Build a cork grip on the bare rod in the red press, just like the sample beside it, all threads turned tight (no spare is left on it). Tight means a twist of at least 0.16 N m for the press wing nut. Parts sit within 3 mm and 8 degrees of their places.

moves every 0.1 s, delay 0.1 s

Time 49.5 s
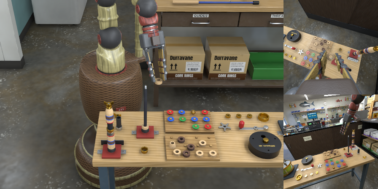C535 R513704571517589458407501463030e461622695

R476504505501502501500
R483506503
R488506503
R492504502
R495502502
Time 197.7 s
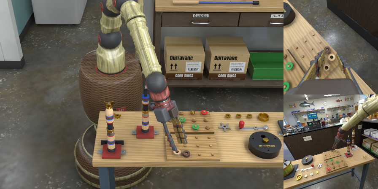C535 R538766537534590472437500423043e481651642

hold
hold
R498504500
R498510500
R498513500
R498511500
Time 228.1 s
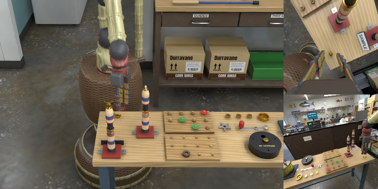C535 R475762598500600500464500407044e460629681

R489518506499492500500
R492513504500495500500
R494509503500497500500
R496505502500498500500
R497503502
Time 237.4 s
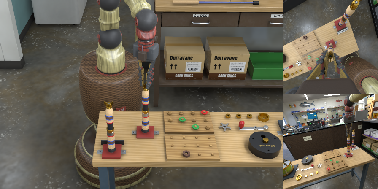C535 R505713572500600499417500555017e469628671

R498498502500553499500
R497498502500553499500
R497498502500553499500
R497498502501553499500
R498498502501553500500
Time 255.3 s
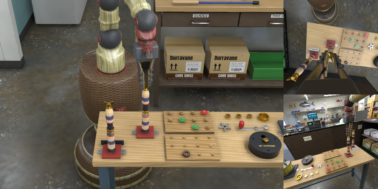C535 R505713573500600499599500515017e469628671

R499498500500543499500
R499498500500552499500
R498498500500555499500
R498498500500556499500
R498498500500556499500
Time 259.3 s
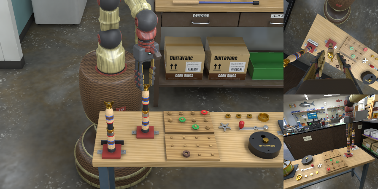C535 R505714573500600499580501560045e469628671

R499498501500474500500
R498499501500462500500
R498499501500452500500
R498498501500448500500
R499498500500447500500
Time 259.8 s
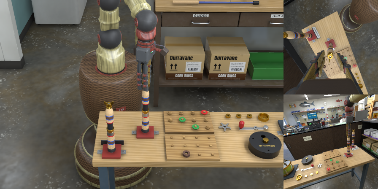C535 R505714573500600500519500598045e469628671

R499498500500446500500
R498499501499446501500
R498499501499447501500
R498498501500447500500
R499498500500446500500
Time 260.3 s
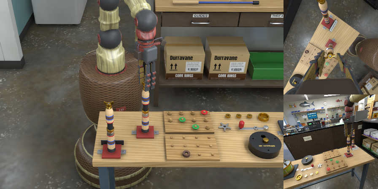C535 R504714573500600499427501568045e469628671

R499499500500446501500
R498499501500447501500
R498498501500447500500
R499498500500446500500
R499498500499446500500
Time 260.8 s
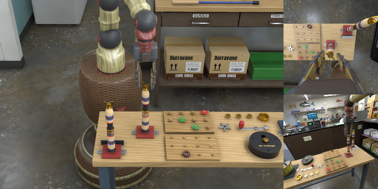C535 R504714573500600500403500475045e469628671

R499499500499447501500
R499499501500447501500
R499498501500447501500
R499498500500446500500
R499498501500446500500
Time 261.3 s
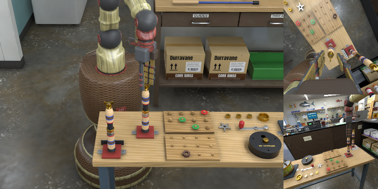C535 R505714572500600500469500405045e469628670

R499499501500447500500
R499499501499447500500
R499499501499446500500
R499498501499446501500
R499498501500447501500
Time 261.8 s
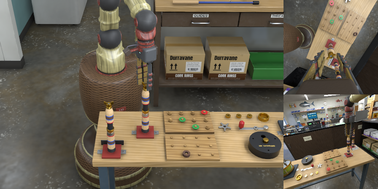C535 R505714573500600499564499423045e469628671

R499498501500447500500
R499499501500447500500
R499499501499446500500
R499498501499450500500
R499498501500469500500
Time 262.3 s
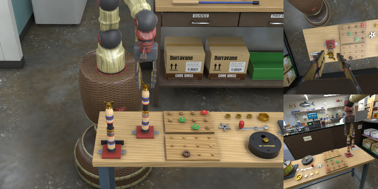C535 R505714573501600499599500510045e469628671

R499498501500489500500
hold
hold
R498498501500500500464
hold
hold
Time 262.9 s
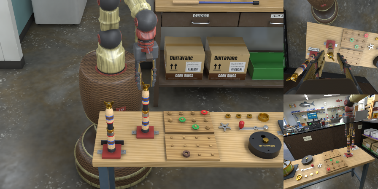C535 R505714573500600500598500520045e469628671

R499499500
hold
hold
hold
hold
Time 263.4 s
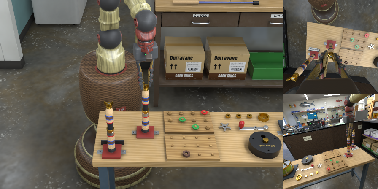C535 R505714573500600500598500520018e469628670

hold
hold
R499498501500502500500
R499498501500510500500
R499498501500521500500
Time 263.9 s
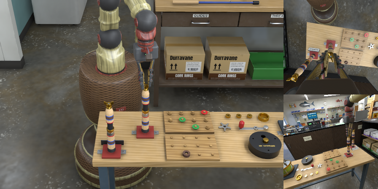C535 R505714573500600500599500514017e469628671

R499498500500536500500
R499498500500548500500
R499498500500554499500
R498498500500555499500
R498498500500556499500
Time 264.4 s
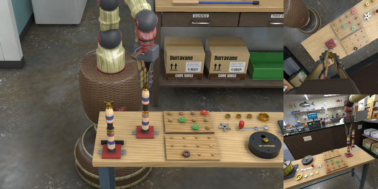C535 R505714573500600500575500434017e469628670

R498498500500556499500
R497498500500555499500
R497498501500555499500
R497498501500556499500
R497498501500556499500
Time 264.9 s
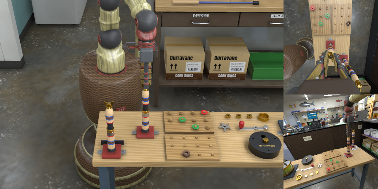C535 R505714572500600499481499402017e469628671

R497498502501556499500
R497498502501556499500
R497498502501555499500
R497498503501555499500
R497498503501556499500
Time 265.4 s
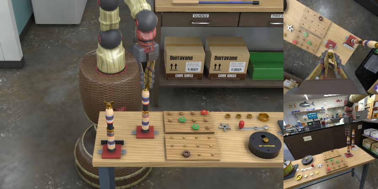C535 R505714572500600499406500466017e469627671

R497498503501556499500
R497498503501555499500
R498498503501555499500
R498498503501556499500
R498498503501556499500
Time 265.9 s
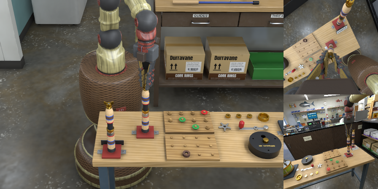C535 R505714572500600499423500564017e469627671

R499498503501556499500
R499498503500555499500
R499498503500555498500
R499498503500556498500
R500498502500556499500
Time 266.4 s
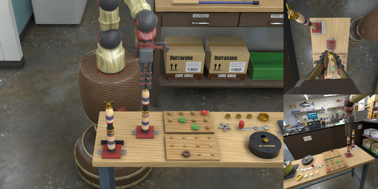C535 R504714572500600499516501599017e468627671

R500498502501555499500
R500498502501555499500
R500498502500552499500
R500498501500533499500
hold
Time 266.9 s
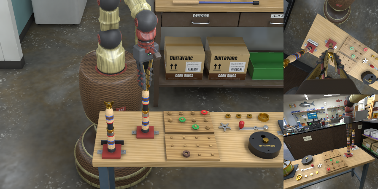C535 R505714573500600499587500549017e469628671

R499498501500502500500
hold
hold
R499498501500498500528
R499498501500497500500
R499498501500497500500
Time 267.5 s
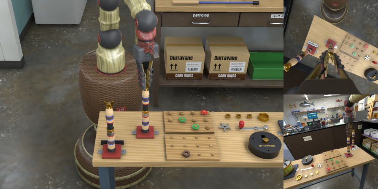C535 R505714573500600499587500549017e469628671

R499498501500496500500
R499499501500496500500
R499499501500495500500
R499499501500493500500
R499498501500491500500
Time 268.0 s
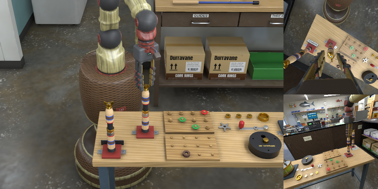C535 R505714573500600500582500557045e469628671

R499498501500483500500
R499498501500474500500
R498499501500462500500
R498499501500452500500
R498498501500448500500
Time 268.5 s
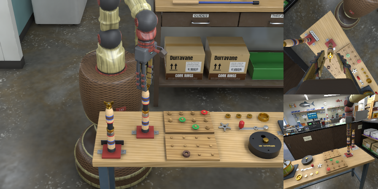C535 R505714573500600500537500593045e469628671

R498498500500447500500
R498498500499447500500
R499499501499446500500
R499498501500446501500
R498498500500447501500
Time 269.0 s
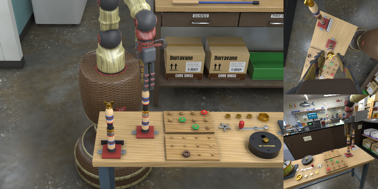C535 R505714573500600500442500581045e469628671

R498499500500447500500
R498499501500446500500
R499498501499446501500
R499498500499447501500
R499499500500447500500
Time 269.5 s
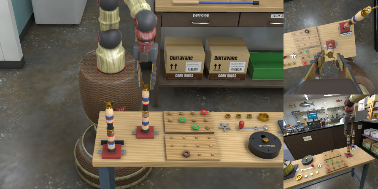C535 R504714573500600499400500495045e469627671

R499499500500450500500
R499498501500469500500
R499498501500489500500
hold
hold
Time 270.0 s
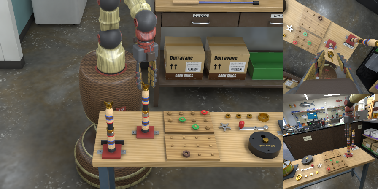C535 R505714572500600500414500450045e469628670

R498499501500500500464
hold
hold
hold
hold
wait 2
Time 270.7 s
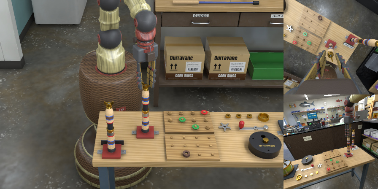C535 R504714573500600500414500449028e469628670

hold
hold
hold
hold
hold
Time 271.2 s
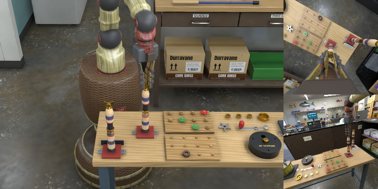C535 R505714573500600500414500449017e469628670

R498498500500502500500
R498498500500510500500
R498498501500520500500
R498498501500532500500
R498498501500541500500
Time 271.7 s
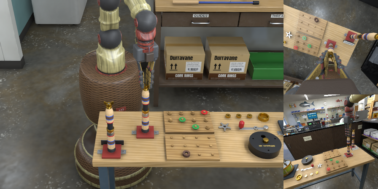C535 R505714573500600500403500475017e469628670

R498498501500546500500
R498498501500547499500
R498498501500546499500
R497498501500546499500
R497498501500547500500
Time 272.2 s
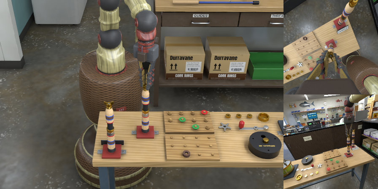C535 R505714573500600500417501556017e469628671

R497498501500547500500
R497498502500547500500
R497498502500545500500
R497498502500535500500
R497498502500525500500
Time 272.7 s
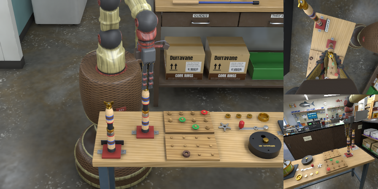C535 R505714572500600499482501598017e469627671

R497498502500520500500
R497498502500519500500
R497498502500519500500
R497498502501519500500
R497498502501519500500
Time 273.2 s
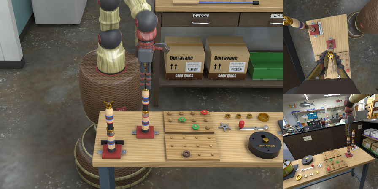C535 R505714572500600499517501598017e469628671

R497498503500519500500
R497498503500515500500
R497498503501510500500
R497498503501507500500
R499498501500497500500
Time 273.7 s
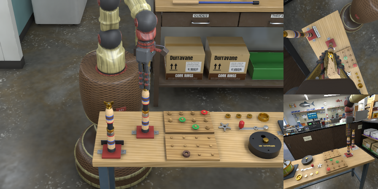C535 R505714572501600499539501592017e468627671

hold
hold
R499498501500500500500
hold
R499498501500500500531
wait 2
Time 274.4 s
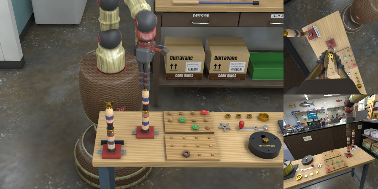C535 R505714572501600499535501594017e469628671

hold
hold
hold
hold
hold
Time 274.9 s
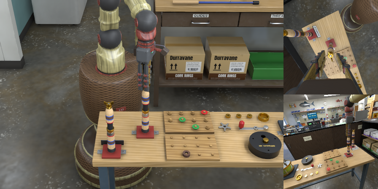C535 R505714572501600499535501594048e469628671

hold
hold
R498494501
R498485502
R496475508
R494468516
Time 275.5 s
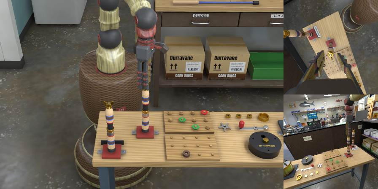C535 R505709574501600499535501594048e468626673

R490466526
R486468537
R484474542
R485481541
R487488535
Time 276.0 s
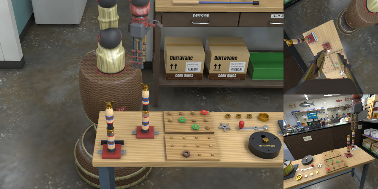C535 R498694592501600498535502594048e461621692

R489493527
R492495520
R494497514
R495497510
R496498507
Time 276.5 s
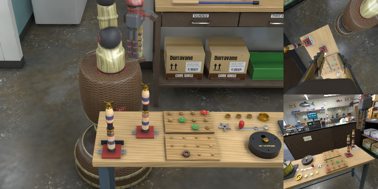C535 R494692602501600499535501594048e457620701

R498498504
hold
hold
R498498501
R498498501
hold
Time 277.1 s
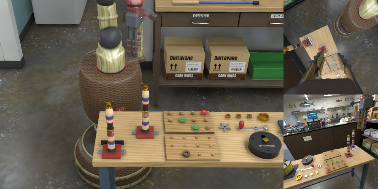C535 R494692603501600499535501594048e457620702

hold
hold
hold
hold
hold
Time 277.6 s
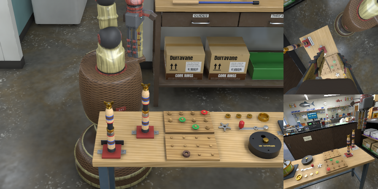C535 R494692603501600499535501594048e457620702

hold
hold
hold
hold
hold
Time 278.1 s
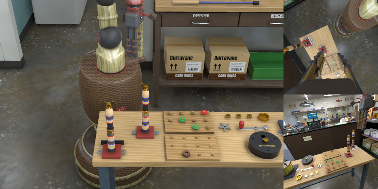C535 R494692603501600499535501594048e457620702

done
